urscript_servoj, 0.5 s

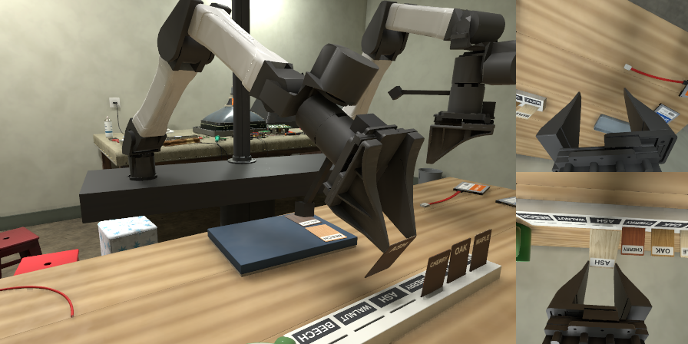R joints 25 45 79 -3 103 11, 642 -67 99, 85 14 -50, -14 99 4, 44. L joints 3 29 78 75 90 38, 418 255 136, -2 -1 -100, -58 81 1, 75. Camera 907 -347 254, -90 38 -22, 39 92 0
servoj([0.4310, 0.7769, 1.3866, -0.0480, 1.8017, 0.1849]) # right
rq_move(106) # right
servoj([0.0472, 0.5029, 1.3540, 1.3043, 1.5647, 0.6660]) # left
rq_move(0) # left

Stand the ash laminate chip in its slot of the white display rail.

servoj([0.4304, 0.8555, 1.4421, -0.3572, 1.8148, 0.1317]) # right
rq_move(140) # right
